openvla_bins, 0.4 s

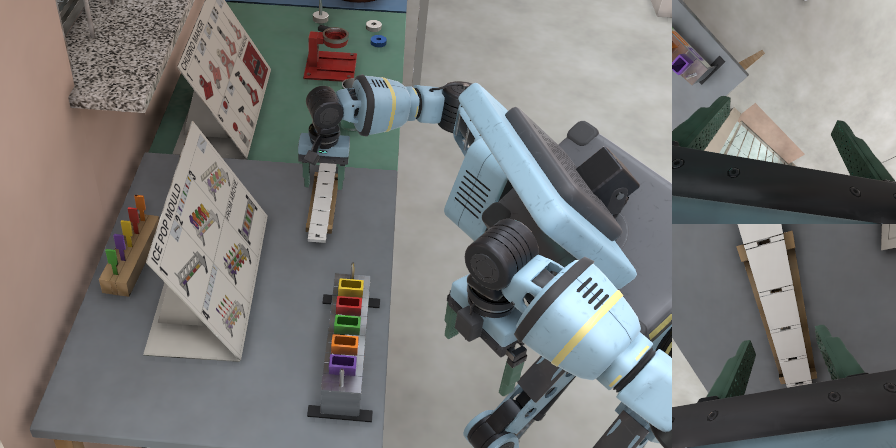R -28 -97 1939, -2 74 68, -100 -7 5, 66. L 204 191 1202, -2 73 68, 55 58 -61, 110. Base. Camera 1316, 2 -73 -68

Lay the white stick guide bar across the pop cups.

127 132 132 128 128 127 130 128 128 128 128 128 128 255 128 128 128
